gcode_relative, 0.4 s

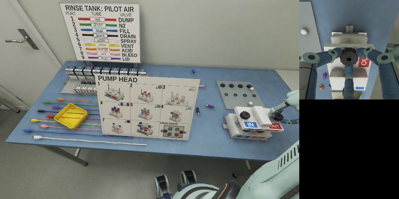R 215 -394 137, 1 0 -100, -73 68 0, 30, tips 0 -23 147, 20 12 147, -20 11 146. Base. Head -10 53. Camera 48 197 610, 59 -11 -80, -17 -98 0

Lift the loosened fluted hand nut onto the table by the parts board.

G91 G1 X0.0 Y0.8 Z0.7 A-0.4 B0.4 C43.4 S15.1
M100 (thumb) 0.0 1.4 -0.9
M100 (index) -1.7 -1.4 -1.6
M100 (middle) 2.2 -0.6 -0.9
